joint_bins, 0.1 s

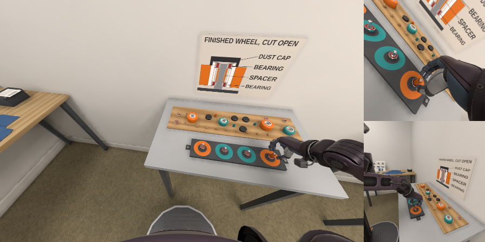R joints 68 105 -87 128 64 -38 30, 355 -376 912, 0 0 -100, 100 9 0, 24, tips 12 21 104, 20 57 105, 5 57 105, -8 34 54, -18 33 49. Torso joints 643. Base. Camera 128 -3 1362, 66 1 -75, 1 -100 0

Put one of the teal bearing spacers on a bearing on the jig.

131 121 139 122 137 116 125 76 128 128 128 128 128 128 128 128 128 128 128 128 128 128 128 128 128 128 128
